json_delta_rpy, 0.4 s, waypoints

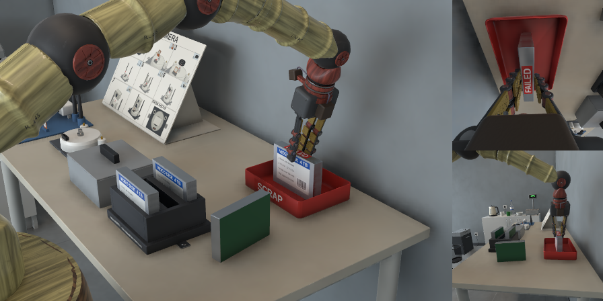R 856 11 108, 7 30 -95, -97 25 1, 25. Camera -270 -753 728, 68 60 -41, 65 -76 -2

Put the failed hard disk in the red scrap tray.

{"arm": {"position": {"x": 0.0, "y": -0.1, "z": -4.0}, "grip": 0.27}}
